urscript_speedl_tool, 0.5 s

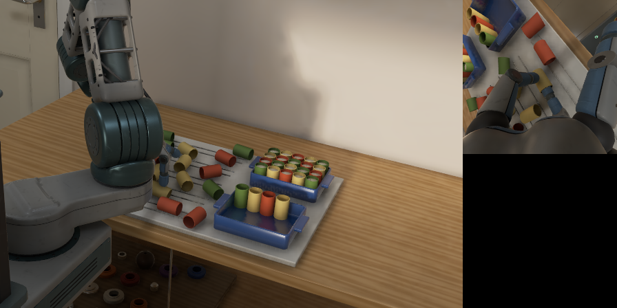R -101 712 1279, 54 82 -19, -77 57 27, 10, tips 0 -15 157, 124 0 138, 0 14 158, -124 0 138. Base. Camera 764, 4 44 90, 100 -9 0

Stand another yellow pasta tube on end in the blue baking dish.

speedl(in_tool([0.000, -0.008, -0.010, 0.00, 0.00, 0.00]), a=5)
rq_move(255)
set_thumb([0.000, 0.005, -0.003])
set_index([-0.004, 0.000, 0.005])
set_middle([0.000, -0.009, -0.005])
set_ring([0.003, 0.000, 0.004])
set_base([0.000, 0.000, 0.000])
